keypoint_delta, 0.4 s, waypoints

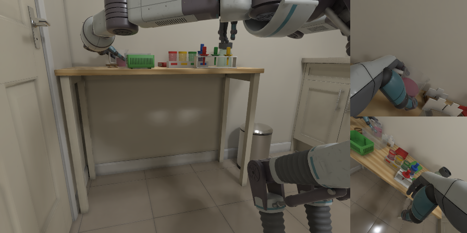R 265 -107 1049, 4 99 -11, -32 12 94, 52, tips 22 22 153, 30 95 155, 6 94 155. L -361 -13 1355, 65 50 57, 58 15 -80, 75, tips 21 -10 153, 30 -109 155, 6 -101 155. Camera 887, 0 28 96, 100 0 0

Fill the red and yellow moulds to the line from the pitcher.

R500500500501500496498501504t500500500m500500500 L500478500489496516512502484t502462494i500526498m500511497
